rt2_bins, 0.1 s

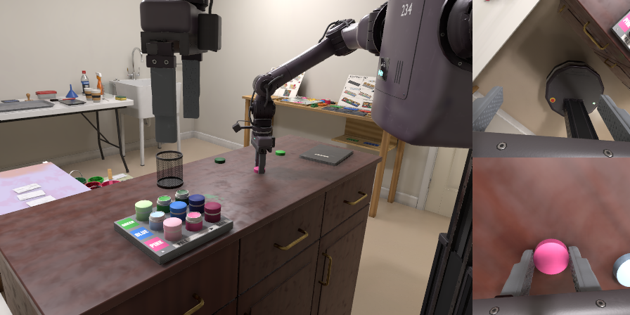R 354 -497 14, 0 0 -100, 26 -97 0, 39. L 450 244 342, 0 0 -100, 0 -100 0, 110. Base. Camera 355 632 429, 7 -95 -32, -100 -8 3

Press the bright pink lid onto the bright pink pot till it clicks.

0 128 130 139 128 128 128 187 128 128 128 128 128 128 0 128 128 128
